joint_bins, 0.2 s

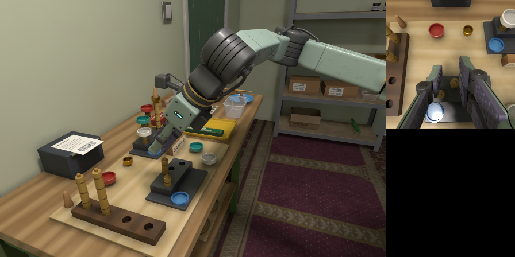R joints 4 103 -84 104 -113 89 84, 690 407 130, 59 16 -79, 27 -96 0, 24. Torso joints 593. Camera 325 726 395, 58 -69 -43, -77 -63 -3

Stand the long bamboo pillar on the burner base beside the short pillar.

111 130 128 99 130 122 110 59 128
